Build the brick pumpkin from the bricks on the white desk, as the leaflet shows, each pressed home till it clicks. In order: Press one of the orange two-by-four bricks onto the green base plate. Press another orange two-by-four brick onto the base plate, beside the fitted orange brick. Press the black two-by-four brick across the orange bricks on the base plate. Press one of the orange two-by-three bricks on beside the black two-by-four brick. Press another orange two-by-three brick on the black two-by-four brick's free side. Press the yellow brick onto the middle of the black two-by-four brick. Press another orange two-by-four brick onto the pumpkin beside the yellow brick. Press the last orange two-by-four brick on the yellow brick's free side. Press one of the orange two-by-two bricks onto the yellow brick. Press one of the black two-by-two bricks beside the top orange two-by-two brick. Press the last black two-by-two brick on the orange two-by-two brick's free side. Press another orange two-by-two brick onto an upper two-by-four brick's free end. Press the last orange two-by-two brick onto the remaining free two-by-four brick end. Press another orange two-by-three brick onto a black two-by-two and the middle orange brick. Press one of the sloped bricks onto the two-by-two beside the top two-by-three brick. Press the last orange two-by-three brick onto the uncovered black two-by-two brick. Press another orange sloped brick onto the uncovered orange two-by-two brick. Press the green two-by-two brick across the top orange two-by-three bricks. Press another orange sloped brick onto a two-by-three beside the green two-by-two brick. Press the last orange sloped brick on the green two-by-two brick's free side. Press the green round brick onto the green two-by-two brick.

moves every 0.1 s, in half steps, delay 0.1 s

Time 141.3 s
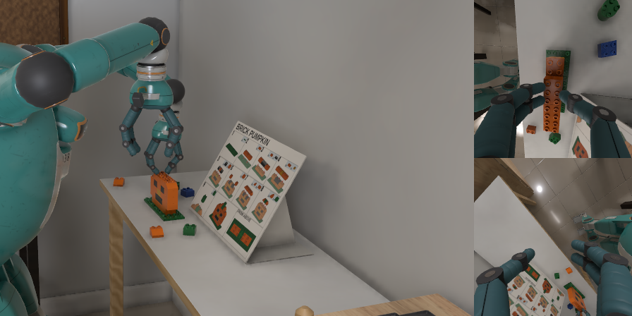C515 R455593588500600500402500520056t500463646i512536647m488536647e419548524 L447643729489599495591512541022t500519644i512480646m488480646e397567777

L454498554501514497500t500516501i500486500m500486500
L441510570500518496500t500513501
L433526581500520496500
L428538585502522495500t500503500
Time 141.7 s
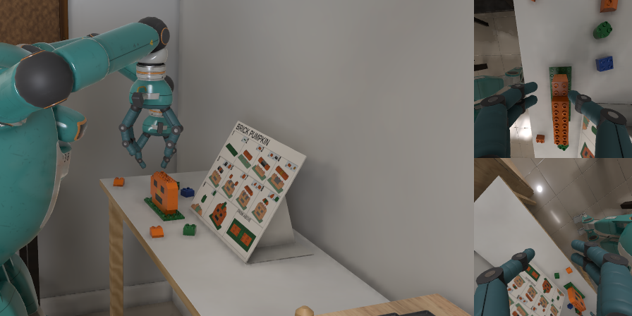C515 R455593588500600500402500520056t500463646i512536647m488536647e419548524 L438642740492600497595509531050t500534645i512467646m488466646e384563783

L428544585502524495500
L428544585500524494500
L428544585500522494500
L429544583500522494500
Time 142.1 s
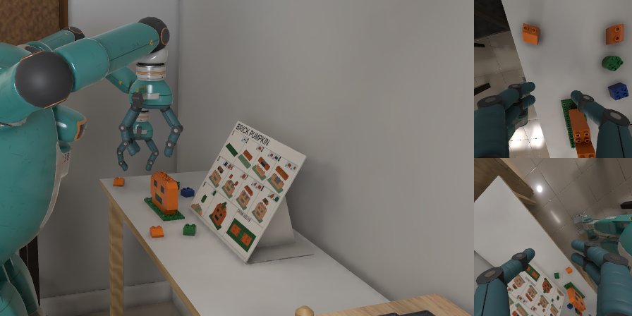C515 R455593588500600500402500520056t500463646i512536647m488536647e419548524 L423651759496600499599504515055t500537645i512464646m488464646e365559787

L440540572500520496500
L452532559501516497500
L466524541501510497500
L480514525501506497500
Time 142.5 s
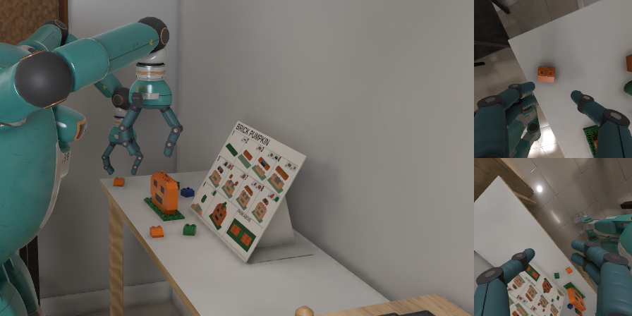C515 R455593588500600500402500520056t500463646i512536647m488536647e419548524 L410659775500600500600500500055t500537645i512464646m488464646e353554787

L491508510
L499502503
hold
L500500500
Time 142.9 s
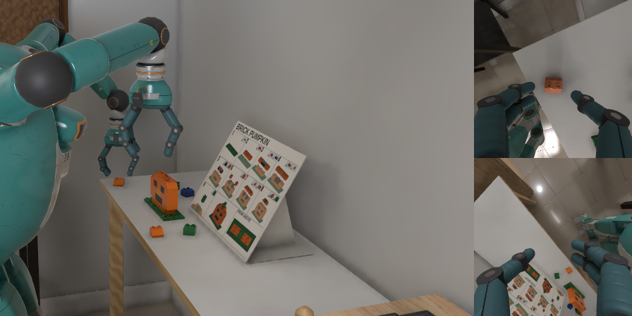C515 R455593588500600500402500520056t500463646i512536647m488536647e419548524 L407661778501600500600499497055t500537645i512464646m488464646e351553787

L500504500t500496500i500504500m500504500
L503518501t500488500i500512500m500512500
L503532503499502503500t500488500
L503536501t500488500i500512500m500511500
